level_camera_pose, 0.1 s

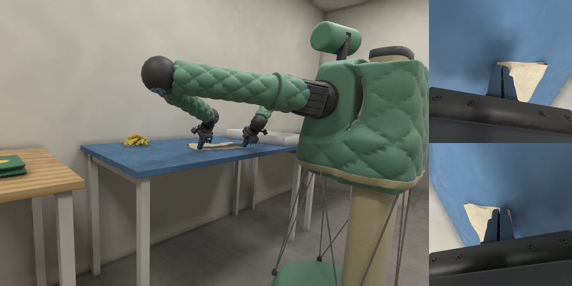R 200 220 1521, -27 73 63, 41 68 -61, 2. L -75 219 1352, -27 85 45, -44 -53 73, 1. Base. Camera 1040, 1 14 99, 100 -4 0
R550555630473573563541568439002 L481555588473585545456447573001 B500500500

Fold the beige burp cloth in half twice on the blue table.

R550555630473573563541568439017 L481555588473585545456447573016
